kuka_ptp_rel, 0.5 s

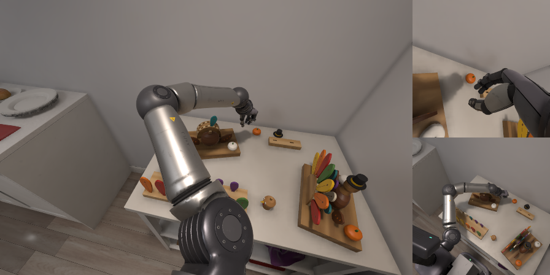R joints 119 40 -92 98 77 -34 -12, 13 -665 986, 0 0 -100, -61 -79 0, 19, tips 13 23 104, 20 55 105, 6 55 105, -9 33 56. Torso joints 780. Base. Head -78 45. Camera 67 -82 1455, 15 -69 -71, -98 -21 0

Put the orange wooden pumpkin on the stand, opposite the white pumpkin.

PTP_REL {A1 -6.47, A2 20.99, A3 2.18, A4 -26.72, A5 -7.20, A6 -3.90, A7 16.44}
GRIP(63.7)
SET_thumb({thumb_x -0.1, thumb_y -18.1, thumb_z 0.2})
SET_index({index_x 0.0, index_y 18.2, index_z 0.1})
SET_middle({middle_x 0.0, middle_y 17.5, middle_z 0.1})
